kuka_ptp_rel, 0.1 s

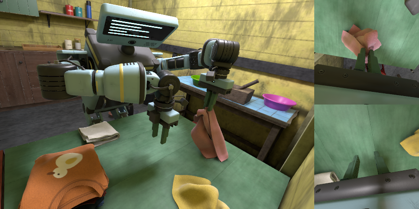R joints 134 24 -91 87 98 -92 -28, 567 -102 866, 0 1 -100, 100 0 0, 37. L joints 143 11 -90 56 104 -102 -44, 627 84 976, -1 -1 -100, -100 1 1, 8. Torso joints 273. Base. Camera 888 -439 1203, -66 63 -41, 65 75 12

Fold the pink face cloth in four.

R: PTP_REL {A1 0.02, A2 1.90, A3 0.22, A4 2.51, A5 0.01, A6 -0.14, A7 0.63}
L: PTP_REL {A1 -0.02, A2 -0.81, A3 0.41, A4 0.66, A5 0.07, A6 0.05, A7 1.53}
L: GRIP(4.2)
